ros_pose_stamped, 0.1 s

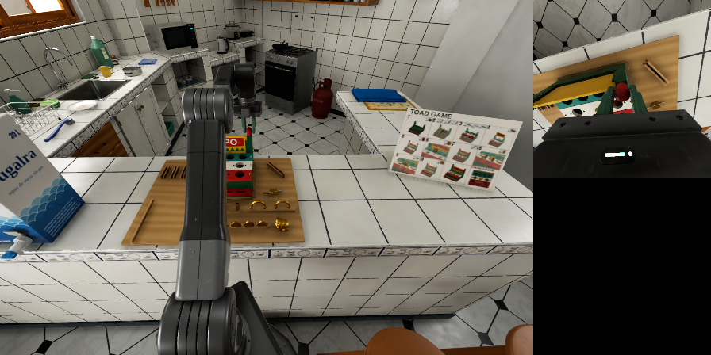R 644 -416 208, 0 0 -100, -64 -77 0, 27. Base. Head -32 42. Camera -96 -46 675, 63 -39 -67, -53 -85 0
pose: {position: {x: 0.6441, y: -0.4157, z: 0.2076}, orientation: {x: -0.939, y: 0.343, z: 0.003, w: 0.000}}
gripper: {position: 0.0266}
base: {forward: 0.0000, left: 0.0000, turn_left: 0.000}
head: {pan: -0.555, tilt: 0.734}

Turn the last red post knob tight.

pose: {position: {x: 0.6442, y: -0.4150, z: 0.2075}, orientation: {x: -0.929, y: 0.371, z: 0.003, w: 0.000}}
gripper: {position: 0.0000}
base: {forward: 0.0001, left: 0.0000, turn_left: 0.000}
